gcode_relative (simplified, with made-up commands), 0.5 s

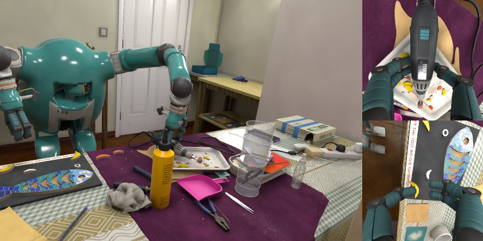R 513 -236 106, 13 15 -98, 96 22 16, 22, tips 0 -20 129, 12 19 130, -12 19 131. L 622 236 54, -19 7 -98, -34 93 14, 39, tips 0 28 145, 12 -29 146, -12 -28 146. Base. Camera 1338 -272 450, -76 57 -32, 57 82 11

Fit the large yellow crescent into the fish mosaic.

T1 G91 G1 X-0.2 Y-40.3 Z-45.9 A-7.6 B5.4 C9.1 S21.8
T2 G91 G1 X0.4 Y0.2 Z-5.1 A0.0 B0.0 C0.0 S24.0
